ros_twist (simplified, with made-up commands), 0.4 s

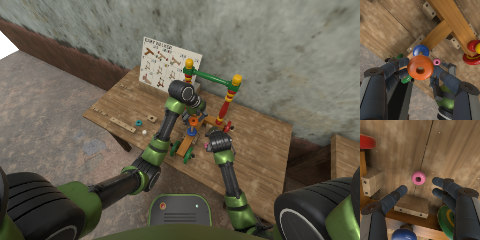R 435 -170 74, 10 1 -100, -98 16 -9, 47, tips 0 -33 145, 12 31 147, -12 31 146. L 497 -68 216, 0 3 -100, 19 -98 -3, 43, tips 0 32 145, 12 -27 147, -12 -28 146. Base. Head 0 57. Camera 102 -1 841, 54 0 -84, 0 -100 0

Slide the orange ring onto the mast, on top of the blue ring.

right_twist: {linear: {x: 0.000, y: 0.000, z: 0.000}, angular: {x: 0.00, y: 0.00, z: 0.00}}
right_gripper: {position: 0.047}
right_thumb: {thumb_x: 0.000, thumb_y: 0.000, thumb_z: 0.000}
right_index: {index_x: 0.000, index_y: 0.000, index_z: 0.000}
right_middle: {middle_x: 0.000, middle_y: 0.000, middle_z: 0.000}
left_twist: {linear: {x: -0.001, y: -0.001, z: -0.005}, angular: {x: -0.01, y: -0.01, z: 0.00}}
left_gripper: {position: 0.028}
left_thumb: {thumb_x: 0.000, thumb_y: 0.000, thumb_z: 0.000}
left_index: {index_x: 0.000, index_y: 0.000, index_z: 0.000}
left_middle: {middle_x: 0.000, middle_y: 0.000, middle_z: 0.000}
cmd_vel: {linear: {x: 0.000, y: 0.000}, angular: {z: 0.000}}
head: {pan: 0.00, tilt: 0.00}
